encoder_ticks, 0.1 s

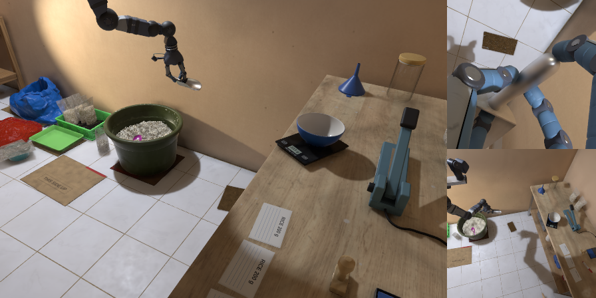R joints -50 11 74 0 -78 -24, 255 299 724, 8 10 -99, 28 95 12, 13, tips 0 -15 146, 50 0 146, 0 14 146, -50 0 146. Torso joints 429. Base. Camera 1182 -1017 1410, -36 74 -57, 89 46 4
1485,2172,2893,2046,1165,1777,13,0,-15,146,50,0,146,0,14,146,-50,0,146,429,0,0,2048

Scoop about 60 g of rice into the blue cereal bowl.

1483,2171,2908,2054,1153,1772,1,0,6,133,13,0,135,1,-19,122,-14,1,135,404,0,0,2048
